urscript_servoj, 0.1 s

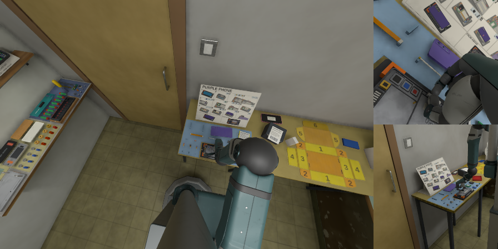R joints -84 64 114 -35 0, 93 483 20, 0 0 -100, 10 99 0, 0, tips 18 37 107, 19 52 108, 6 45 66. Torso joints 802. Base. Head 100 66. Camera -71 231 908, -7 40 -91, 98 18 0
servoj([-1.4717, 1.1091, 1.9945, -0.6046, 0.0021])
rq_move(255)
set_thumb([0.018, 0.037, 0.107])
set_index([0.019, 0.052, 0.108])
set_middle([0.006, 0.045, 0.066])
set_torso([0.802])
set_base([0.000, 0.000, 0.0000])
set_head([1.7522, 1.1508])

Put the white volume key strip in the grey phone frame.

servoj([-1.4724, 1.1115, 1.9925, -0.6051, 0.0021])
set_thumb([0.018, 0.035, 0.107])
set_index([0.019, 0.055, 0.108])
set_base([0.000, 0.000, 0.0004])
set_head([1.7492, 1.1500])
